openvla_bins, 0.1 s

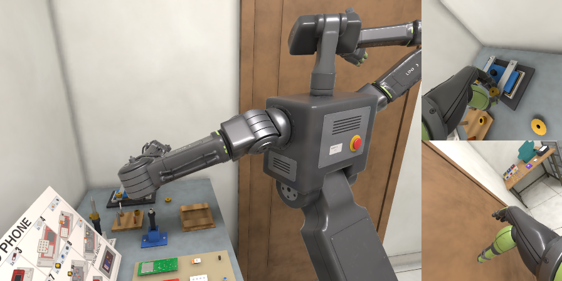R 548 -359 1012, 8 -18 98, 98 20 -4, 96, tips 15 -12 123, 21 106 124, 4 106 125, -13 107 122, -28 104 102. L -288 208 1034, 2 95 30, 92 10 -38, 18, tips 16 -30 124, 24 -63 126, 6 -63 125, -10 -40 64, -21 -39 57. Base. Camera 578, -2 -95 -32

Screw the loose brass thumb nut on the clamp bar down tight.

128 128 128 128 128 128 255 128 128 128 128 128 128 128 128 128 128 128 128 128 128 128 128 128 128 128 162 140 8 128 127 128 128 128 128 128 128 128 128 128 127 128 128 128 128 128 128
